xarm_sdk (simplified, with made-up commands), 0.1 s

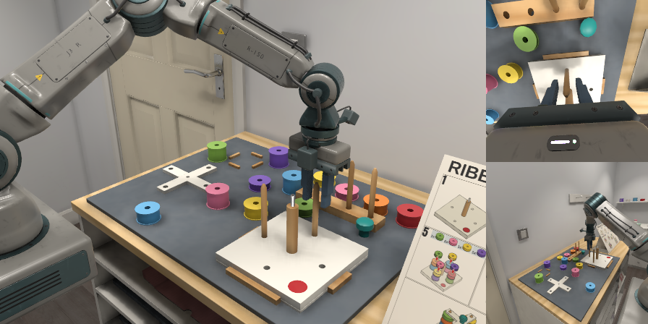R 535 -345 123, 0 0 -100, 0 -100 0, 34. Base. Camera -144 -839 597, 63 65 -43, 71 -71 -3
arm.set_servo_cartesian([535.5, -345.1, 122.6, -179.7, 0.2, -0.1])
arm.set_gripper_position(261)
base.move(0.0, 0.0, 0.0)

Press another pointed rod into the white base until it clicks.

arm.set_servo_cartesian([536.2, -344.3, 130.5, -179.7, 0.2, -0.1])
